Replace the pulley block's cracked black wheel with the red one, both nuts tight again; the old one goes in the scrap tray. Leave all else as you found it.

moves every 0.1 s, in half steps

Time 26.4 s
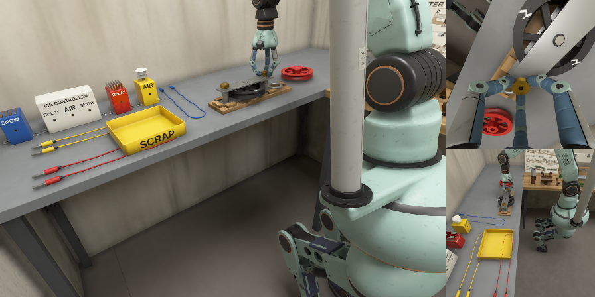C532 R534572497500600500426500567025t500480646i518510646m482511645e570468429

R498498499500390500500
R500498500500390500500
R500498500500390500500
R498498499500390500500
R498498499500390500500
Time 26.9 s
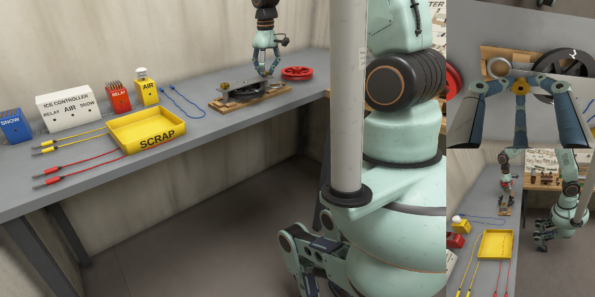C532 R534572497500600500404500471026t500479646i518510646m482510645e570468429

R500498500500388500500
R500498500500390500500t500517492i480488488m520489489
R498498499500392500500
R498498499500390500500
R500498500500390500500
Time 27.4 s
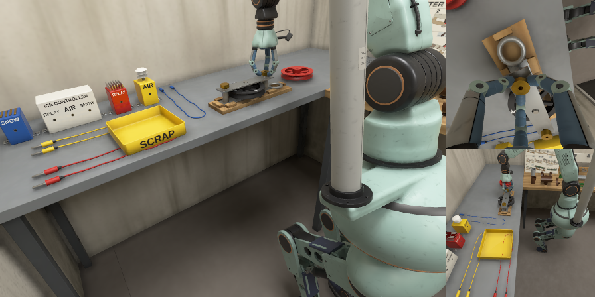C532 R534572497500600500467500405025t500479646i519510646m482510645e570468429

R501498498500398500500t500513494i484491491m515491492
R501498498500436500500t500504499i494497498m505497498
R500498500500476500500t500499500i501500500m499501500
Rt500497500i503501500m498502500
Rt500496500i504502500m496502500
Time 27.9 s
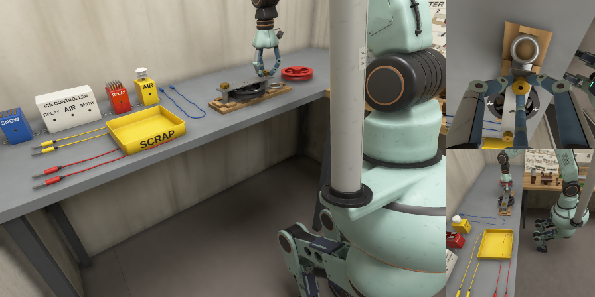C532 R534572497500600500527500404030t500477646i520511646m480511646e570468429

Rt500492500i506504500m493504500
Rt500494500m495503500
hold
Rm499501501
hold
hold
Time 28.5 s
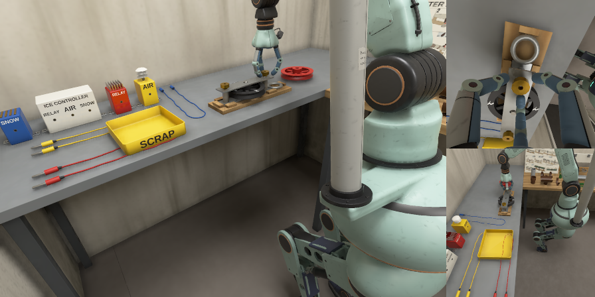C532 R534571497500600500527500404044t500470646i526515646m474515647e570468429

R500500500500546500500
R500500500500592500500
R500500500500608500500
R500500500500610500500
R500500500500612500500
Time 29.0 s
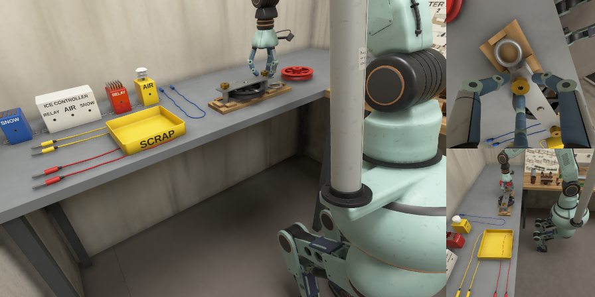C532 R534571497500600500454500411044t500470646i526515646m474515647e570468429

R500500500500612500500
R500500500500610500500
R500500500500608500500
R500500500500610500500
R500500500500610500500
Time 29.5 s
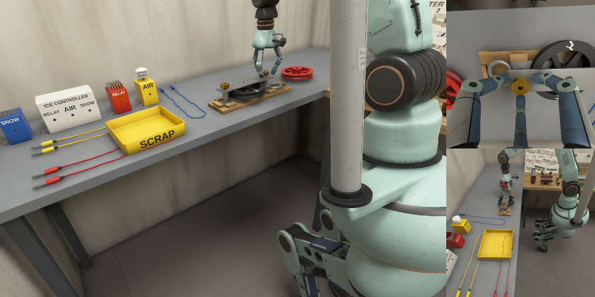C532 R534571497500600501400500507044t500470646i526515646m474515647e570468429

R500500500500610500500
R500500500500610500500
R500500500500608500500
R500500500500610500500
R500500500500610500500
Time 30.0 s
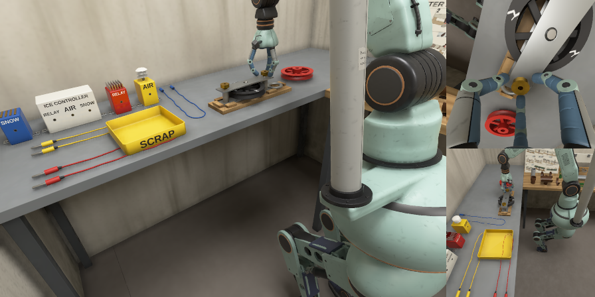C532 R534571497500600501456500590044t500470646i526515646m474515647e570468429

R500500500500610500500
R500500500500610500500
R500500500500610500500
R500500500500610500500
R500500500500608500500
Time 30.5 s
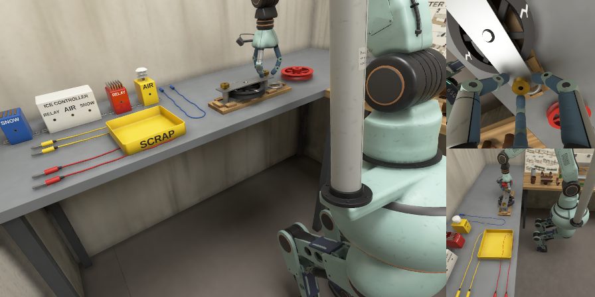C532 R534571497500600500555500584044t500470646i526515646m474515647e570468429

R500500500500610500500
R500500500500610500500
R500500500500608500500
R500500500500608500500
R500500500500610500500
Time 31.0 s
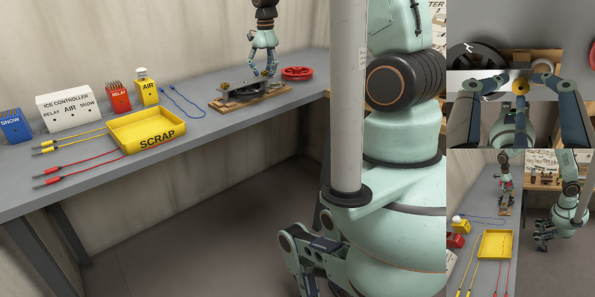C532 R534571497500600500600500495044t500470646i526515646m474515647e570468429

R500498500501610498500t500505500i496498500m505497500
R498498499501610498500
R498500499500602500500t500505500i496498500m505497500
R500502500500564500500t500505500i496498500m505497500
Rt500504500i496498500
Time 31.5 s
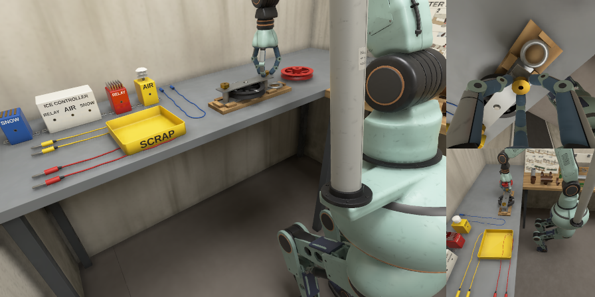C532 R534571497500600500566500425031t500477646i521513646m480512647e570468429

R500500500t500501500i499500500m501499499
R500500500500492500500t500507497i491495496m510494495
R500500500500454500500t500513494i484490492m517490491
R500498500500412500500
R500498500500394500500t500514493i482489490m519489489
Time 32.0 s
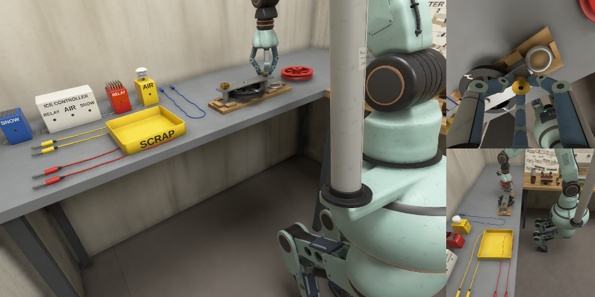C532 R534572496500600500587500451026t500479646i519511646m482510646e570468429

R500498500500390500500t500516492i480488488m522488487
R500498500499388502500t500518491i478486486m524487485
R500498500499390502500t500521489i475484483m527485482
R500498500500390500500i474484483
R500498500502390501500
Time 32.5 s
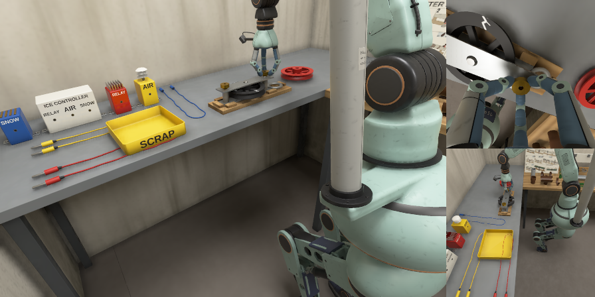C532 R534572496501600500587500550025t500480645i518511645m483510646e570468429

R500498500499390502500
R500498500500390500500
R498498499500390500500
R498498499500388500500i476484484
R498498499499390502500
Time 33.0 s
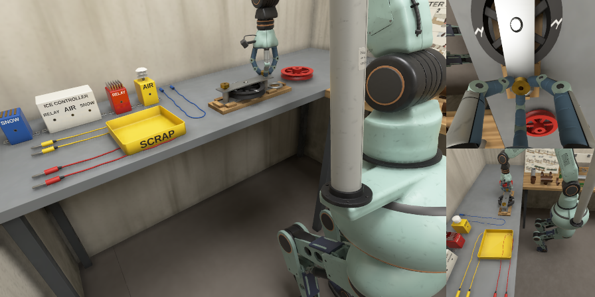C532 R534572497500600500489500599025t500480645i518511645m483510646e570468429

R498498499499390502500
R498498499500392500500
R498498499500390500500
R498498499500390500500
R498498499500390500500
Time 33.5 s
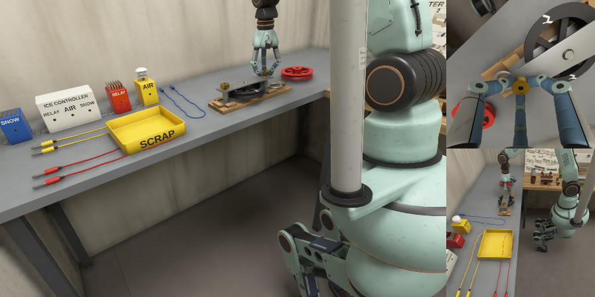C532 R534571497500600501414500550025t500480645i518511645m483510646e570468429

R500498497500390500500
R500498497500388500500
R500498497498390499500
R500498497498390499500
R500498497500390500500
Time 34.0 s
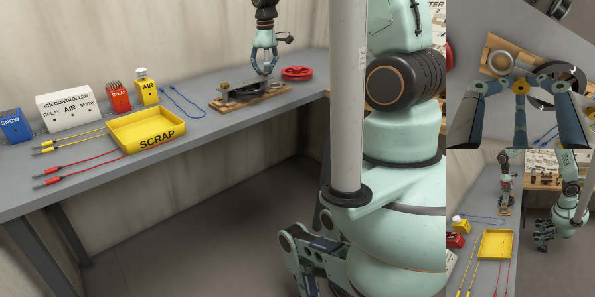C532 R534571497500600500419500442025t500480645i518511645m483510646e570468429

R500498497500390500500
R500498497500392500500
R501498498500390500500
R501498498500390500500
R501498498500396500500t500516493i481488489m521489488
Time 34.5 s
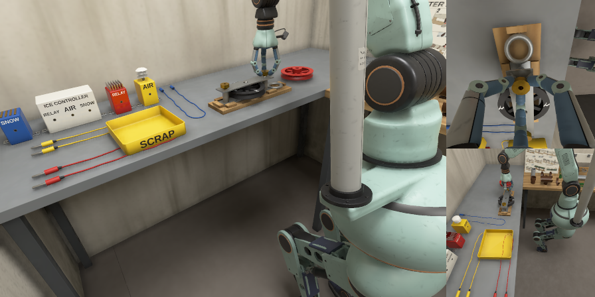C532 R534571497500600501508501400025t500480645i518511645m483510646e570468429

R501498498500436500500t500505498i493496497m507496497
R501498498500478500500t500499500i501500500m499500500
Rt500497500i503501500m498502500
Rt500496500i504502500m496503500
Rt500493500i507504500m492505500
